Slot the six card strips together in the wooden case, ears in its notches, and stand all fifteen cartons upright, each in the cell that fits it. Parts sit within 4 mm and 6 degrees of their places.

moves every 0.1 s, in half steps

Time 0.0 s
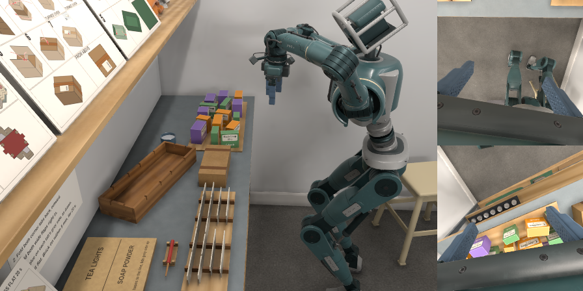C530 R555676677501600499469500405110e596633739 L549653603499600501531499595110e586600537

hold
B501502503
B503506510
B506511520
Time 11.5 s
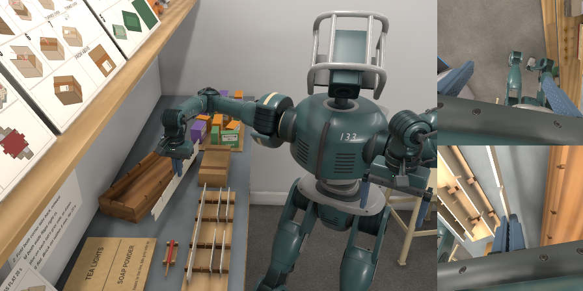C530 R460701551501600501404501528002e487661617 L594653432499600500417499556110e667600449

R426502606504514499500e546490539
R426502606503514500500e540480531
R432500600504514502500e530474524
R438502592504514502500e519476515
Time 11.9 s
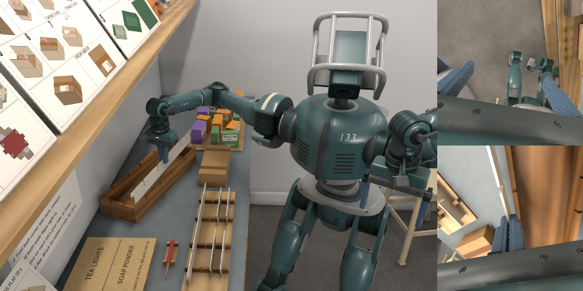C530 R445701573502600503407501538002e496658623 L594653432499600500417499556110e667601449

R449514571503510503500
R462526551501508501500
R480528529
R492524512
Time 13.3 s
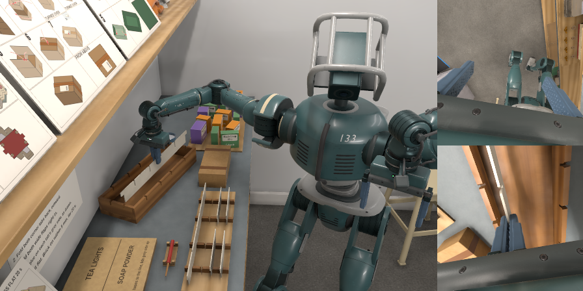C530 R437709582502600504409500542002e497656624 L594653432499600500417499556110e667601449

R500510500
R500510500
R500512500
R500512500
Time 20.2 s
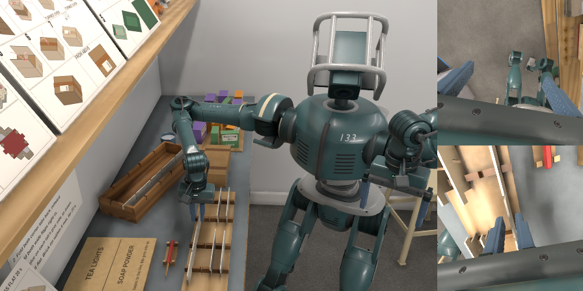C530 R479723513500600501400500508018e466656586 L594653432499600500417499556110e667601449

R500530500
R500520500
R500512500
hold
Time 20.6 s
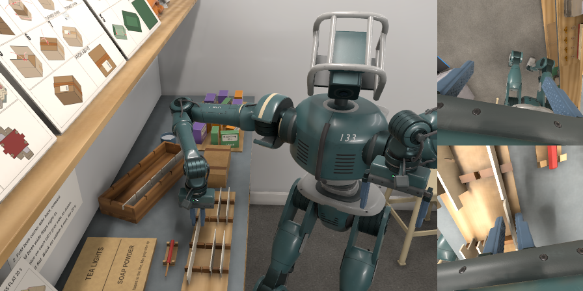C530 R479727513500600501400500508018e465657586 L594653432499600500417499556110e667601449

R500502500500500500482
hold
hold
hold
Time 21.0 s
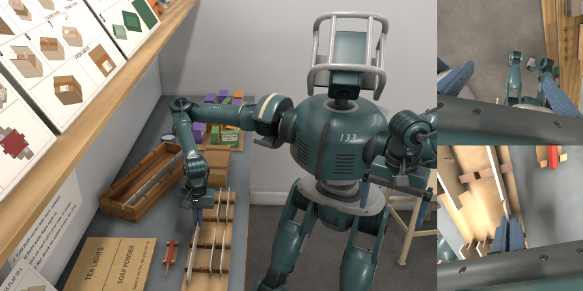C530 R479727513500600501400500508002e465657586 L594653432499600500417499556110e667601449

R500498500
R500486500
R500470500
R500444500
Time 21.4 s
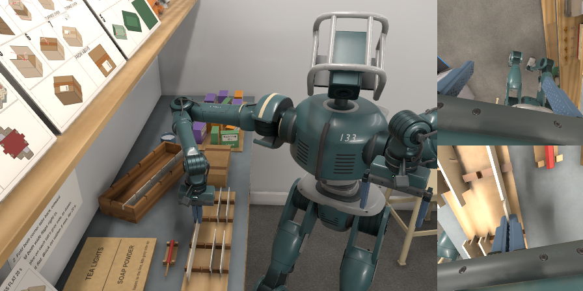C530 R479722513500600500400500508002e465657586 L594653432499600500417499556110e667601449

R500422500500502500500
R498408504500506500500
R493410510500514500500
R481436523500532500500
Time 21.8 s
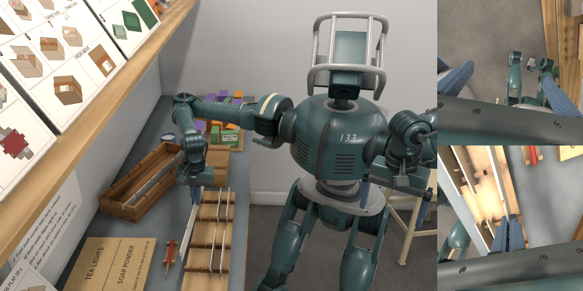C530 R478704515500600500401500516002e466654588 L594653432499600500417499556110e667601449

R472466537501550499500
R467488544501560499500
R467498544500562500500
R467502544500560500500
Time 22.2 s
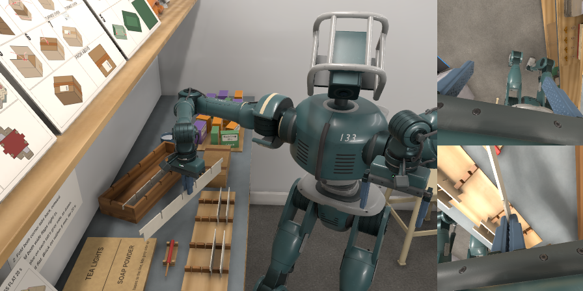C530 R471701524500600500417500556002e471653597 L594653432499600500417499556110e667601449

R466500542500560500500
R466500542501560501500e523506536
R467500544501560501500e524510532 Le499502501
R468500543500560500500
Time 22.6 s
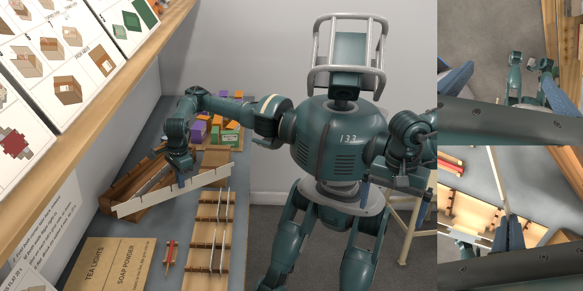C530 R464701533500600501450500587002e476655605 L594653432499600500417499556110e667601450

R468498543500560500500
R470500544503558500500
R474500543503558500500
R478500542501560501500e524506524
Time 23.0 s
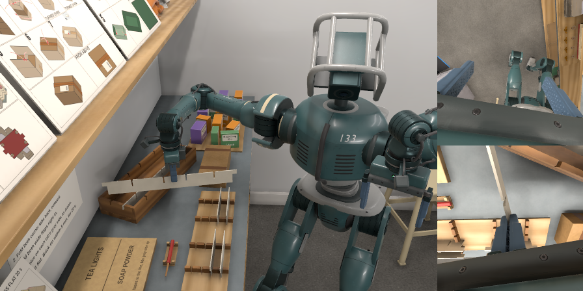C530 R458701542501600502492499600002e481655611 L594653432499600500417499556110e667601450

R481500542501560501500e524508524
R478500542501560501500e522506521
R473500541501560501500e520504519
R467500544500560500500
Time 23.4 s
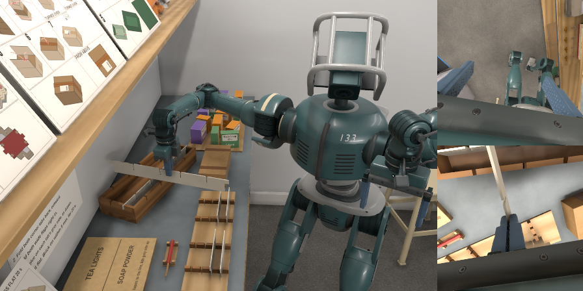C530 R453701551501600502537498593002e486656616 L594653432499600500417499556110e667601450

R461500544500560500500
R459500544503558500500
R457500545503558500500
R457500545501560501500
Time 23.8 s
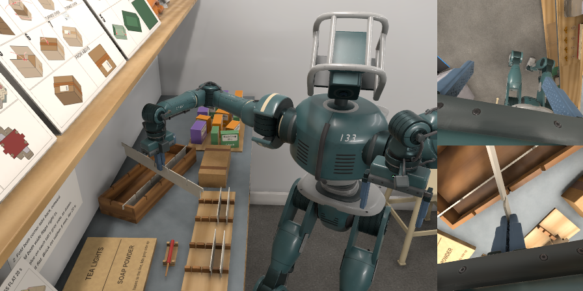C530 R444701561502600502573497568002e488656618 L594653432499600500417499556110e667601450

R459500544503560503500e506508503
R461498544503560503500
R463498542501560501500
R464500544501560501500
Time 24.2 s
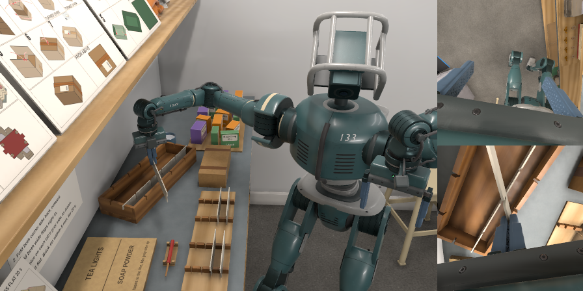C530 R436701570502600502596497529002e489656619 L594653432499600500417499556110e667601449

R464500544503560503500
R466500542503560503500
R468500543501558501500
R470502541501556501500e497504497
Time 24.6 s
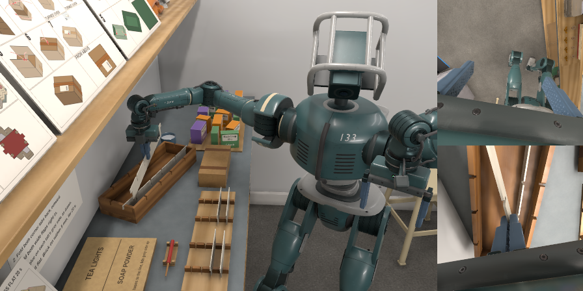C530 R428701579502600503599498485002e489655619 L594653432499600500417499556110e667601449

R472506537501552501500e497508497
R476518530503540503500
R482530522501530501500
R491532511501516501500
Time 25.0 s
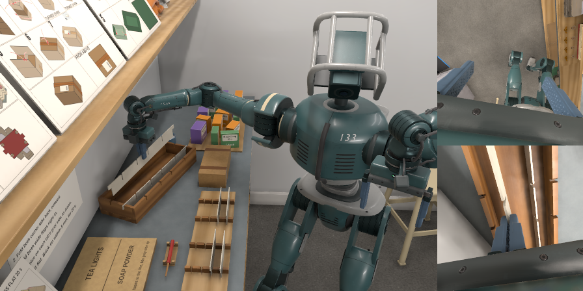C530 R424706585502600503591499458002e489656619 L594653432499600500417499556110e667601449

R497524503
R500512500500500500500
hold
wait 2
R500502500
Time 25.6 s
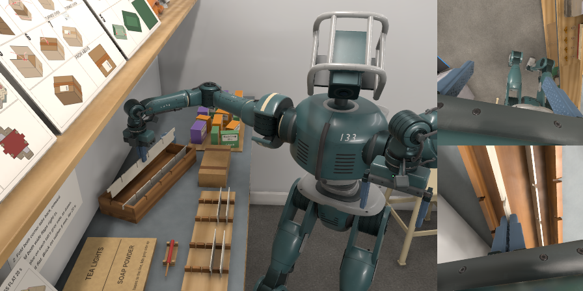C530 R424708585502600503591499458002e489656619 L594653432499600500417499556110e667601449

R500506500
R499510499499500499500
R499512499
R500512500
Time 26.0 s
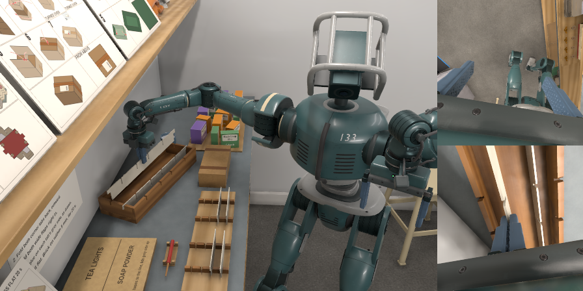C530 R423710585503600503591499458002e489656618 L594653432499600500417499556110e667601449

R500512500
R500512500
R500512500
R500510500
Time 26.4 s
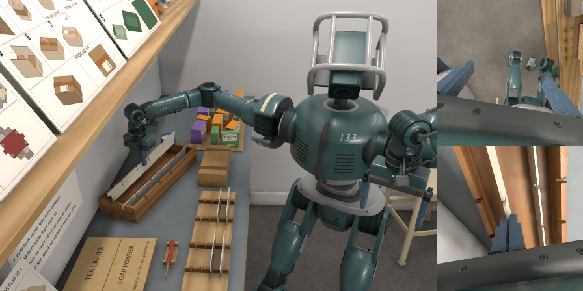C530 R423713585503600503591499458002e489656618 L594653432499600500417499556110e667601449

R500510500499498501500
R499510499
R499512496499500501500
R499512496496500501500
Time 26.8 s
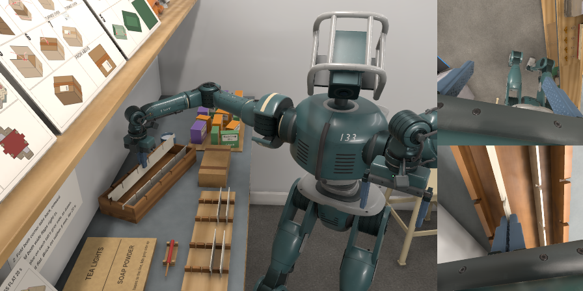C530 R423715585502600502591499458002e489656618 L594653432499600500417499556110e667601449

R500510497496500501500
R499510499496500501500
R500512500
R500512500
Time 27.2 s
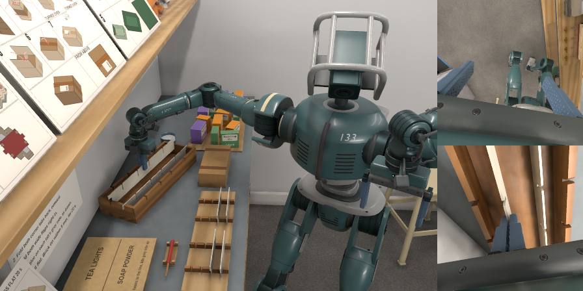C530 R423718585501600499591498458002e490656619 L594653432499600500417499556110e667601449

R500512500
R500512500
R500512500
R500510500
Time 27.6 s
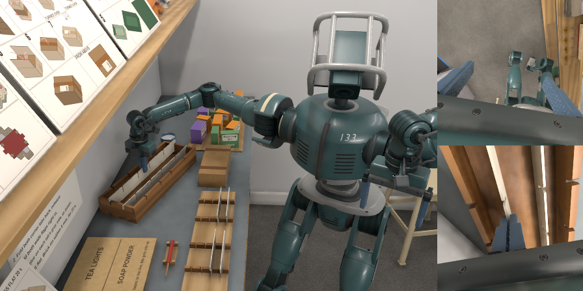C530 R423720585501600499591499458002e489656619 L594653432499600500417499556110e667601449

R500510500
R500512500
R500512500
R500512500
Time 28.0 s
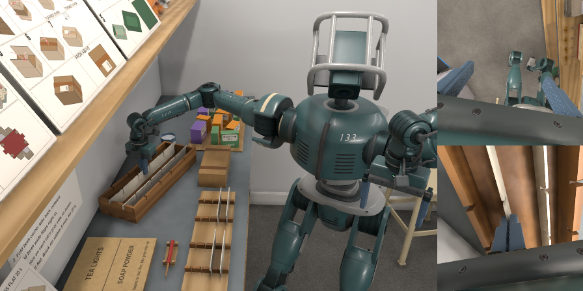C530 R423723585501600499591498458002e489656619 L594653432499600500417499556110e667601449

R500512500e504508502
R501512499499500501500
R501510499
R500510500
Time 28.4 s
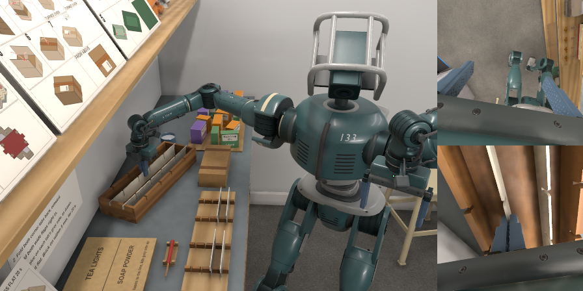C530 R423724585500600499591499458002e489657619 L594653432499600500417499556110e667601450

hold
hold
R499502501500500500500
hold
hold
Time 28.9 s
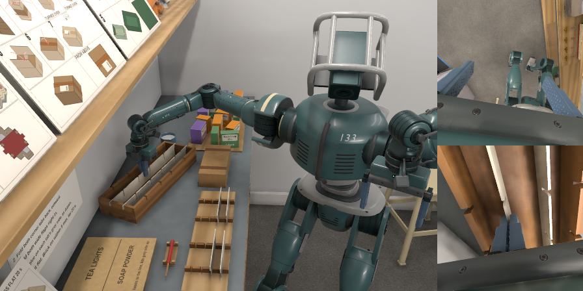C530 R423724585501600499591499458002e489657619 L594653432499600500417499556110e667601450

hold
R500500500
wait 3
R500500500500500500513
hold
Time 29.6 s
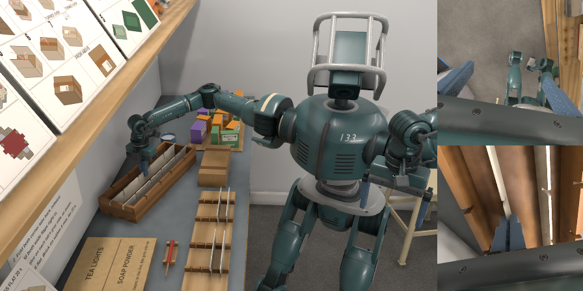C530 R423724585501600499591499458007e489657619 L594653432499600500417499556110e667601450

hold
hold
R500498500
R500492500
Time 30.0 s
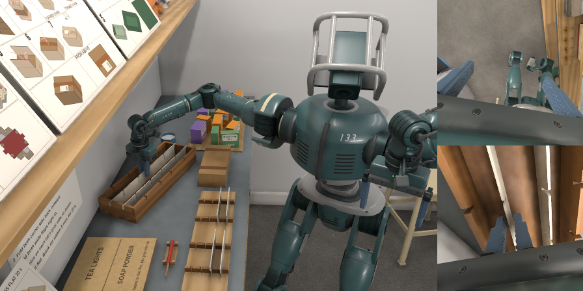C530 R423724585501600499591499458015e489657619 L594653432499600500417499556110e667601450

R500480500
R500452500
R504430496500496500500
R514432477500478500500
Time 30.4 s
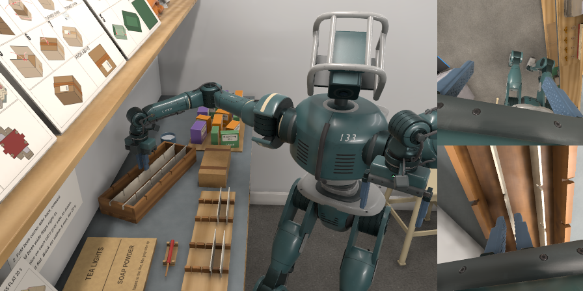C530 R424715584500600499591499459015e490656620 L594653432499600500417499556110e667601450

R525452456500460500500e499504499
R532476441500448500500
R535492435500442500500
R537500434500440500500
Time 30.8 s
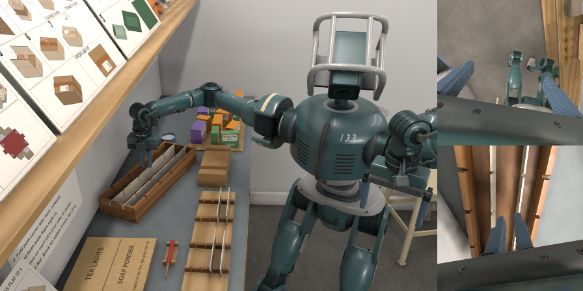C530 R430708573500600499600500494015e490656619 L594653432499600500417499556110e667601450

R535502435500440500500
R535502435500440500500
R537500434500440500500e482502484
R538500435499440499500e481504482
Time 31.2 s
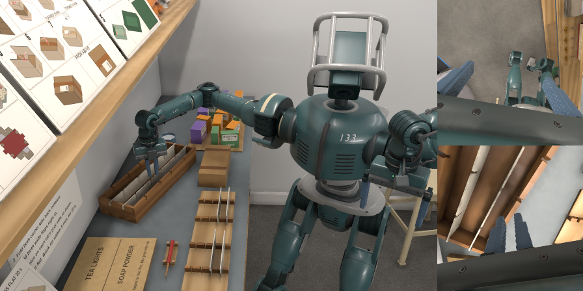C530 R438708559500600499593500538015e487656617 L594653432499600500417499556110e667601450

R535500435499440499500e478502479
R535500435500442500500
R537500434500442500500
R537500434500440500500
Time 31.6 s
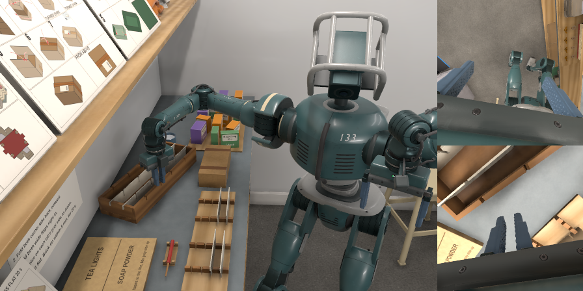C530 R446708545501600500568500574015e481655611 L594653432499600500417499556110e667601450

R538500435500440500503
R538500435500440500500
R535500435500440500500
R535500435500440500500
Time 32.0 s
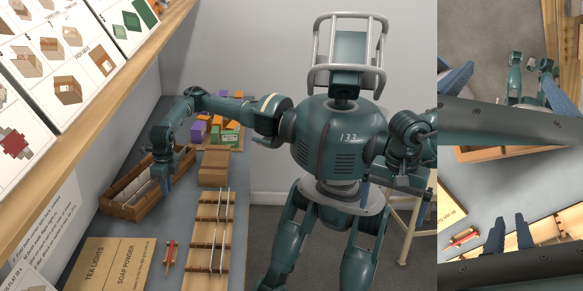C530 R454708531500600500529500596018e475654603 L594653432499600500417499556110e667601450

R537500434499442501500
R537500434497442500500
R537500434500440500500
R535500435500440500500
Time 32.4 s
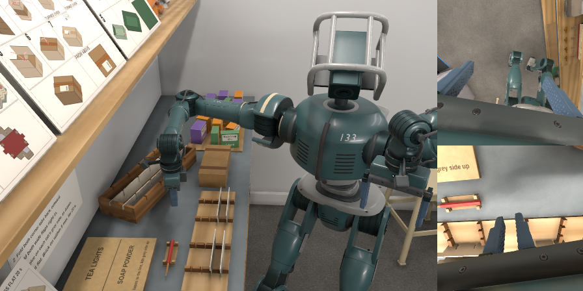C530 R461708517500600500485500599018e468654592 L594653432499600500417499556110e667601450

R535500435500442500500
R535498435500442500500e476490435 Le501500501
R537498434500440500500
R537500434500440500500
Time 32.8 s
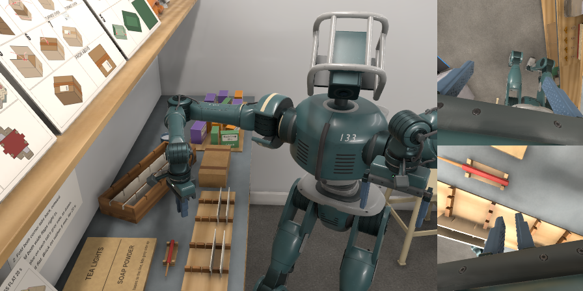C530 R469708503500600500444500583018e463652578 L594653432499600500417499556110e667601450

R537502436500442500500
R535500435500442500500
R537500434500440500500
R538500435500440500500
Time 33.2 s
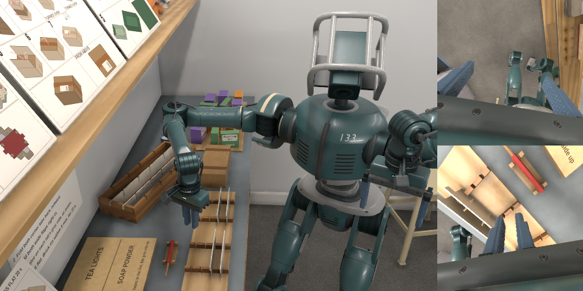C530 R477708489500600501414500550018e460652562 L594653432499600500417499556110e667601450

R535502438500444500500
R531506445500450500500e504494436
R525514453497458500500
R515522470497472500500
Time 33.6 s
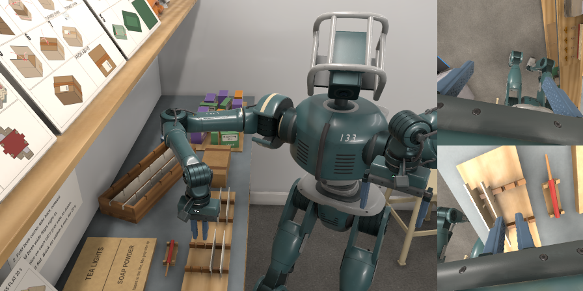C530 R484710477500600500401500515018e461651549 L594653432499600500417499556110e667601450

R509526486500486500500
hold
hold
R500500500
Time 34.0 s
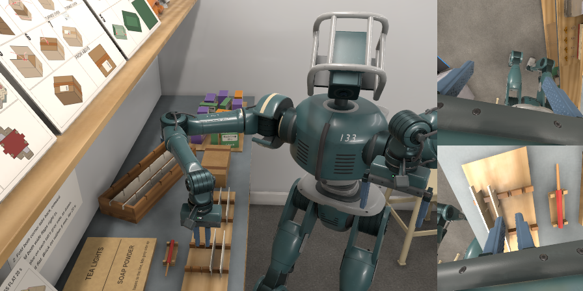C530 R485713475500600500400500509018e461653546 L594653432499600500417499556110e667601450

hold
R501502501
R508510503
R517520506
R528534510
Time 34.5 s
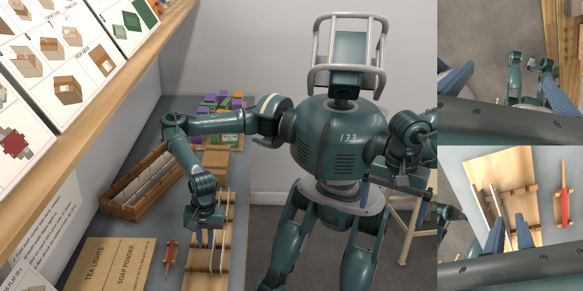C530 R487716476500600500400500509018e461654546 L594653432499600500417499556110e667601450

R534544510
R524546508500498500500
R511540503
R501530501
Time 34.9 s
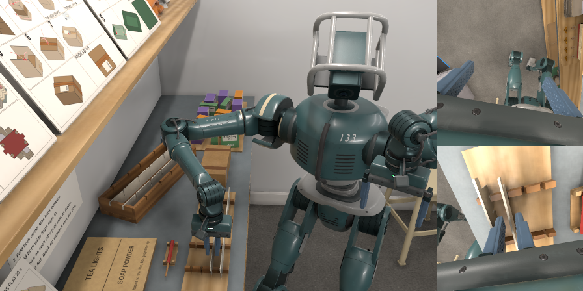C530 R492725478500600500400500508018e462658545 L594653432499600500417499556110e667601450

R500518500
R499508499
R500502500500500500482
R500500500
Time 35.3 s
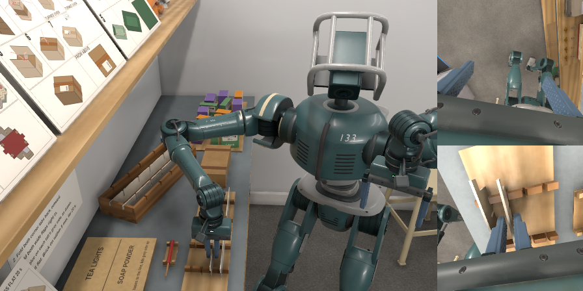C530 R492727477500600500400500508008e462659545 L594653432499600500417499556110e667601450

hold
hold
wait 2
R500498500
R500486500
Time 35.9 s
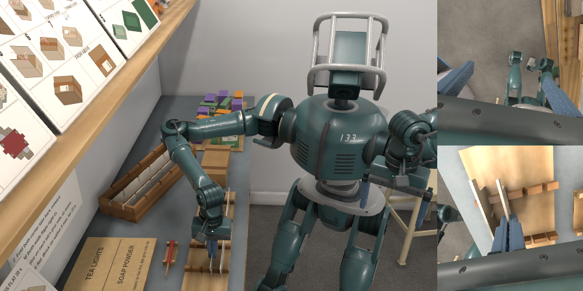C530 R492727477500600500400500508002e462659545 L594653432499600500417499556110e667601450

R500470500
R500446500
R496426504
R482416516500492500500e496462528
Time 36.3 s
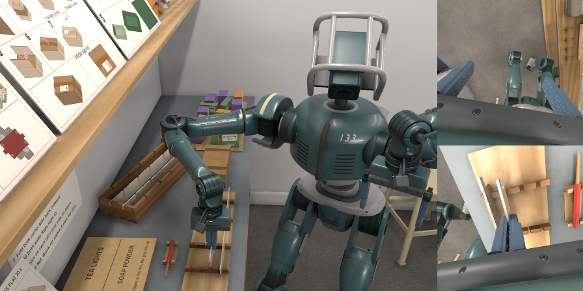C530 R491716478500600500400500508002e461655546 L594653432499600500417499556110e667601450

R465424535500484500500e495466548
R441452560501472501500e495480578
R422482577503462503500
R414498587503458503500
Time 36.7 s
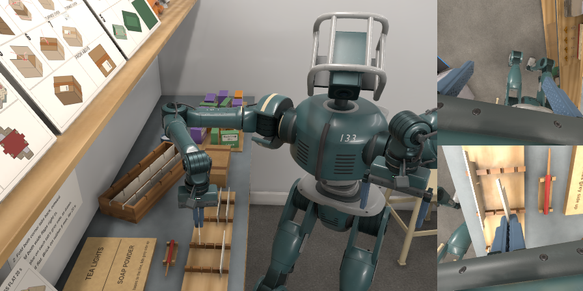C530 R480705489499600500401499489002e461650562 L594653432499600500417499556110e667601450

R411498587503458503500
R413500588504458502500
R411500587504458502500
R411502587503458503500
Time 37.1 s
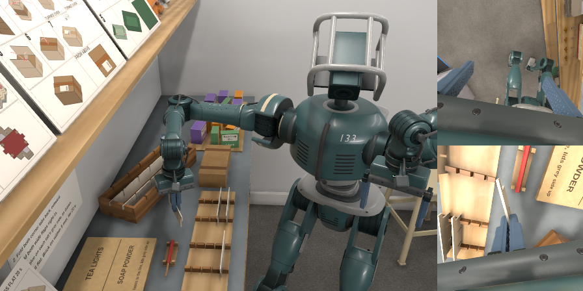C530 R461705508498600501409498459002e464653583 L594653432499600500417499556110e667601450

R411502587503456503500
R413500588504456502500
R411500587504458502500
R411500587504458502500
